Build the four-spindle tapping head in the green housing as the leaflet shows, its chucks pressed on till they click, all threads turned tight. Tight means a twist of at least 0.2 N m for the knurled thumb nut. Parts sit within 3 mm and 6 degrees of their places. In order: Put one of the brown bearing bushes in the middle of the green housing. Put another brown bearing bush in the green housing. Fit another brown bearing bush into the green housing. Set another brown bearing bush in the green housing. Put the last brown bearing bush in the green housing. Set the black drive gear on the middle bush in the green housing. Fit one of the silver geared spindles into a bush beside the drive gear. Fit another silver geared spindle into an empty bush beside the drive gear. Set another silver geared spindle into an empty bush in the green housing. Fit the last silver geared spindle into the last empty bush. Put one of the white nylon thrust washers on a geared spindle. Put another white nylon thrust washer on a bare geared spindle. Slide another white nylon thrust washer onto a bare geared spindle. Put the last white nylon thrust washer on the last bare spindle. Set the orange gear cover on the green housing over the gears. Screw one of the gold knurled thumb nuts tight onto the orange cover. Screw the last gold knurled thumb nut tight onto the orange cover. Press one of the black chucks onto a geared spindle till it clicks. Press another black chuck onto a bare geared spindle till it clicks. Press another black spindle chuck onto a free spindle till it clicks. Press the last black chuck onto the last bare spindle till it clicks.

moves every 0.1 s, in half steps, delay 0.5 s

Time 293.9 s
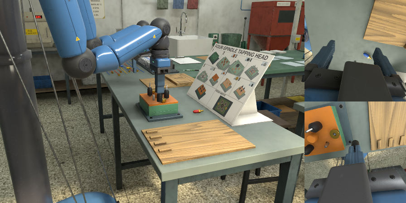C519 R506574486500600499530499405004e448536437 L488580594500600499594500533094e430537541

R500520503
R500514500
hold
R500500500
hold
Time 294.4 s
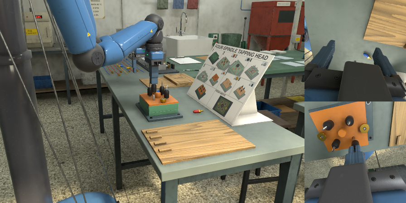C519 R501572502500600499530499405004e451534444 L488580594500600499594500533094e430537541

hold
R500504500
R500510500
R499514498
R499516498
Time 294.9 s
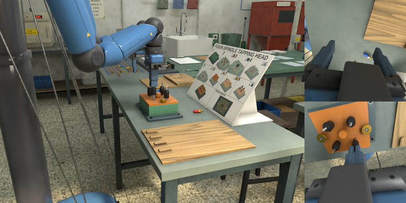C519 R501575502500600499530499405004e450534444 L488580594500600499594500533094e430537541

R500518500
R500516500
R500516500
R500520500
R500524500
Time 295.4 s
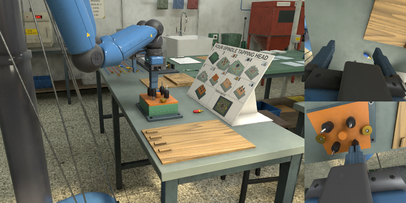C519 R501577502500600499530499405004e450535443 L488580594500600499594500533094e430537541

R499528498
hold
R499530498
hold
hold
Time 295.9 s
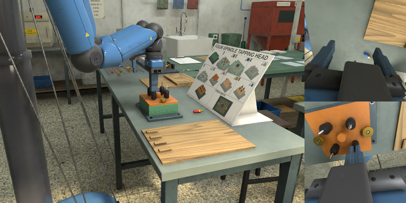C519 R501580502501600500530500405004e450534443 L488580594500600500594500533094e430537541

R499520498
R499512498
R500502500
R500496500
R499494498
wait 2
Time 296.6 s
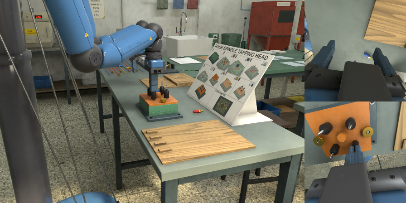C519 R501580502501600500530500405004e450535443 L488580594500600499594500533094e430537541

hold
R500498500
R500500500500500500517
hold
hold
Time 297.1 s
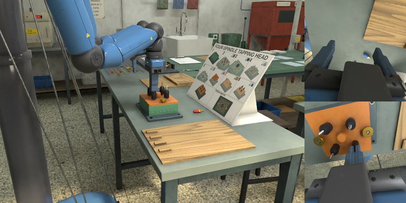C519 R501579502500600500530500405004e450535443 L488580594500600499594500533094e431537541

hold
hold
hold
R500502500
hold
hold
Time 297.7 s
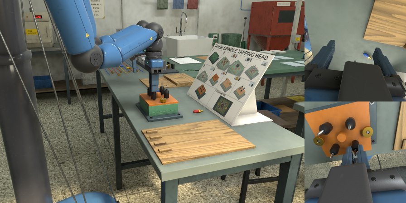C519 R501579502500600500530500405021e450535443 L488580594500600499594500533094e430537541

hold
R497480500
R497458500502500499500
R498434497508500494500
R491418489513500490540
R474426470516502485540
R458446452516502485540
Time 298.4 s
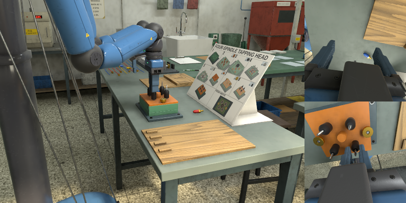C519 R501579502500600500530500405021e450535443 L488580594500600499594500533094e430537541

R448470439513500490540
R448492439505500496540
R460508455500500500540
R478514474497500502534
R491510492
